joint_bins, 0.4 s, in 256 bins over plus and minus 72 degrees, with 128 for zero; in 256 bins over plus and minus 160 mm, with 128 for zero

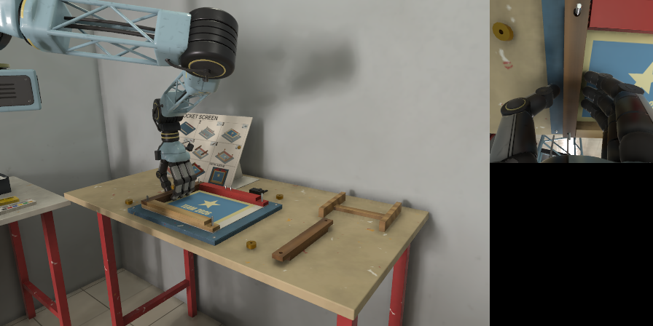R joints 32 95 64 118 72 -70 -21, 537 193 43, 0 -1 -100, 36 -93 1, 42, tips 0 -34 175, 30 31 178, 0 31 178, -30 31 178. Torso joints 775. Camera 168 -948 433, 48 84 -25, 86 -50 -2

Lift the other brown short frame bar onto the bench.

128 128 128 128 128 128 128 65 128 130 128 128 125 128 128 125 128 128 125 128 128
